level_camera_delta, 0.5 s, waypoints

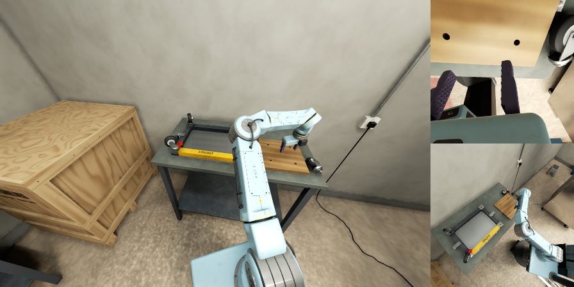R 427 507 587, 10 99 13, 98 -12 15, 65. Camera 618, 0 63 78, 100 0 0

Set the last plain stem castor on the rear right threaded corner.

R660533489495508493500
